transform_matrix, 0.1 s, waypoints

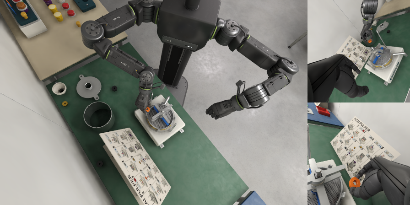R 503 -62 973, 3 20 -98, 99 -12 0, 14, tips 13 19 104, 13 53 105, 5 38 53, -8 35 48, -18 34 43. L 463 239 1102, 0 0 -100, -50 87 0, 22, tips 12 -15 104, 12 -63 105, 5 -36 62, -8 -34 55, -18 -33 50. Base. Camera 794 -3 1844, -36 -4 -93, -29 96 7
right matrix: 0.119 0.992 0.029 0.503 0.971 -0.123 0.205 -0.062 0.207 0.004 -0.978 0.973; gripper: 0.014; thumb: 0.013 0.019 0.104; index: 0.013 0.053 0.105; middle: 0.005 0.038 0.053; ring: -0.008 0.035 0.048; little: -0.018 0.034 0.043
left matrix: -0.866 -0.500 0.004 0.463 -0.500 0.866 0.000 0.239 -0.003 -0.002 -1.000 1.102; gripper: 0.022; thumb: 0.012 -0.015 0.104; index: 0.012 -0.063 0.105; middle: 0.005 -0.036 0.062; ring: -0.008 -0.034 0.055; little: -0.018 -0.033 0.050
base: 0.000 0.000 0.000

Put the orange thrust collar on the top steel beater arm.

right matrix: 0.117 0.993 0.029 0.487 0.971 -0.120 0.206 0.008 0.208 0.004 -0.978 1.012; gripper: 0.000; thumb: 0.014 0.032 0.101; index: 0.015 0.040 0.101; middle: 0.005 0.037 0.054; little: -0.018 0.035 0.042
left matrix: -0.867 -0.498 0.017 0.463 -0.498 0.867 0.004 0.239 -0.017 -0.005 -1.000 1.102
base: 0.000 0.001 -0.001
